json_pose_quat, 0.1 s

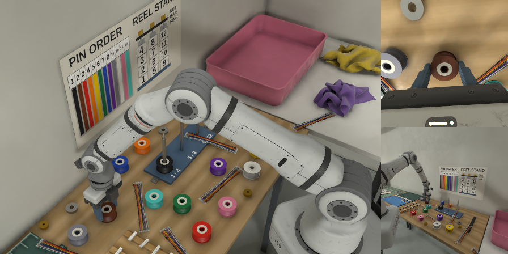R 545 -383 808, 0 0 -100, -81 -59 0, 55. Base. Camera 627 495 1896, -27 -70 -66, -93 36 1
{"arm": {"position": [0.545, -0.383, 0.808], "rotation": [0.000, -0.891, 0.453, 0.000], "gripper": 0.055}, "base": [0.000, 0.000, 0.000]}

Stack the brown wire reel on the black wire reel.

{"arm": {"position": [0.538, -0.388, 0.838], "rotation": [0.001, -0.891, 0.453, -0.001], "gripper": 0.051}}
